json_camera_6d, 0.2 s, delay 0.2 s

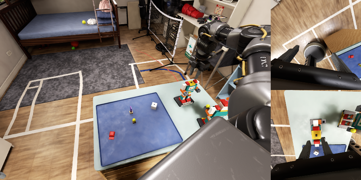R 379 -96 815, 0 69 72, 47 63 -61, 34. L -460 313 365, 1 69 72, 46 -64 61, 110. Base. Camera 779, 0 -70 -72
{"right": {"position": [0.379, -0.096, 0.815], "rotation": [0.881, -0.341, 0.327, 0.472, 0.633, -0.613], "gripper": 0.034}, "left": {"position": [-0.460, 0.313, 0.365], "rotation": [-0.885, -0.331, 0.327, 0.465, -0.639, 0.613], "gripper": 0.110}, "base": [0.000, 0.000, 0.000]}

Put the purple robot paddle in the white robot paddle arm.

{"right": {"position": [0.269, -0.052, 0.816], "rotation": [0.656, -0.542, 0.525, 0.755, 0.465, -0.464], "gripper": 0.020}, "left": {"position": [-0.461, 0.313, 0.365], "rotation": [-0.885, -0.331, 0.327, 0.465, -0.639, 0.613], "gripper": 0.110}, "base": [0.000, 0.000, 0.000]}
